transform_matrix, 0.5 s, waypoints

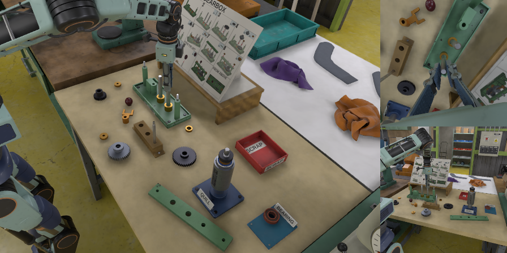R 608 -118 138, 0 0 -100, 78 62 0, 15. Base. Camera 65 -837 826, 48 52 -71, 76 -64 5
matrix: -0.624 0.782 0.000 0.608 0.782 0.624 -0.003 -0.118 -0.003 -0.002 -1.000 0.138; gripper: 0.015
base: 0.000 0.000 0.000

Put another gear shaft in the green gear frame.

matrix: -0.624 0.781 0.001 0.608 0.781 0.624 -0.004 -0.117 -0.004 -0.002 -1.000 0.127; gripper: 0.008
